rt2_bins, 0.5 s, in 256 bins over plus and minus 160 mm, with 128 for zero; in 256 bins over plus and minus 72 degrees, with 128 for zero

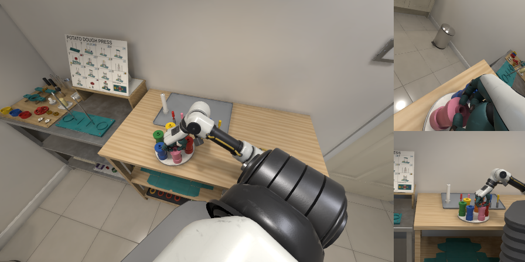R 363 -236 90, 0 1 -100, 57 82 1, 7, tips 18 32 105, 18 62 106, 7 45 63, -10 43 56, -22 42 51. Base. Head -44 50. Camera 48 -58 648, 46 -45 -77, -70 -72 0

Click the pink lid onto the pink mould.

0 131 127 142 128 128 128 222 128 124 129 128 132 128 128 128 130 128 128 129 128 128 130 128 128 128 128 128
